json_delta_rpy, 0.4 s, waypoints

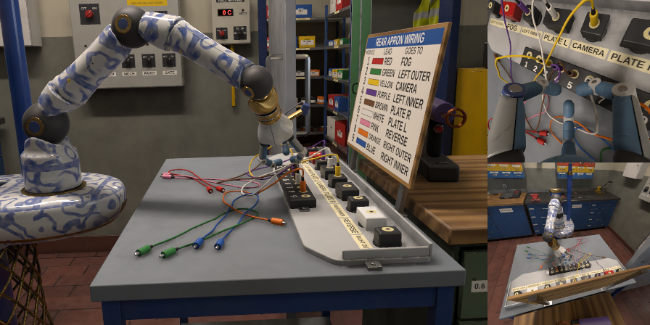R 669 -32 943, 33 48 -82, -12 -83 -54, 25, tips 0 -21 133, 18 10 132, -17 10 132. Base. Camera 520 -1176 1203, 3 97 -22, 100 -4 -3

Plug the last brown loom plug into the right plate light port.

{"arm": {"position": {"x": -60.8, "y": -44.0, "z": 23.6}, "rotation": {"roll": 0.0, "pitch": 0.2, "yaw": 0.1}, "thumb": {"thumb_x": 0.0, "thumb_y": 1.0, "thumb_z": -1.0}, "index": {"index_x": -0.2, "index_y": 0.1, "index_z": 0.0}, "middle": {"middle_x": 0.6, "middle_y": -0.1, "middle_z": -0.1}}, "base": {"forward": 0.0, "left": 0.1, "turn_left": 0.0}}
